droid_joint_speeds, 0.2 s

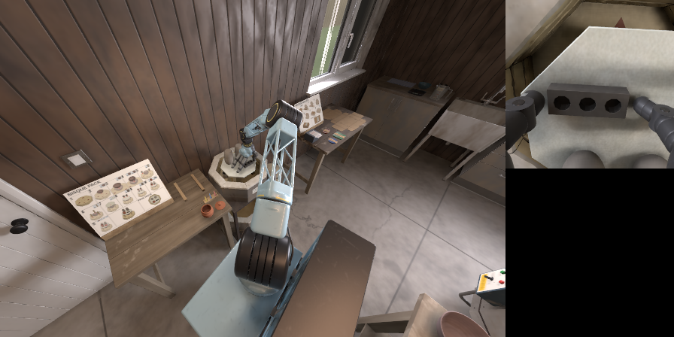R joints 67 67 32 78 138 -46 81, 601 -589 116, 2 -2 -100, 20 98 -1, 99, tips 0 -62 176, 30 119 162, 0 60 179, -30 122 159. Torso joints 679. Base. Head -52 46. Camera -11 139 1032, 42 -55 -72, -79 -61 0

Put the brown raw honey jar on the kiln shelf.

[0.05, -0.14, 0.09, 0.09, 0.01, -0.09, -0.15, 0.35, 0.000, 0.000, 0.000, 0.000, 0.007, -0.006, 0.000, 0.000, 0.000, 0.000, 0.000, 0.000, 0.001, 0.000, 0.000, 0.00, 0.00, 0.00]
